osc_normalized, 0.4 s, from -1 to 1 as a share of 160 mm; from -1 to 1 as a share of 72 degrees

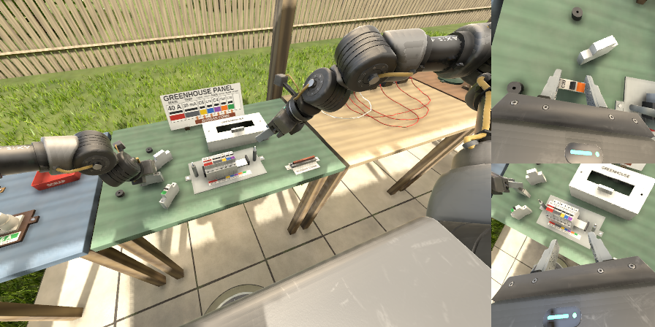R 508 -233 1106, 49 37 -79, 61 -80 0, 56. L 652 179 922, 62 -2 -78, -4 -100 0, 44. Base. Head -20 49. Camera 123 -27 1454, 62 -23 -75, -35 -94 0

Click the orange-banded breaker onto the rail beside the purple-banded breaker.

[0.000, 0.000, 0.000, 0.000, 0.000, 0.000, -0.02, -0.016, -0.244, 0.380, -0.001, 0.001, -0.125, 0.38, 0.000, 0.000, 0.000, 0.000, 0.000]
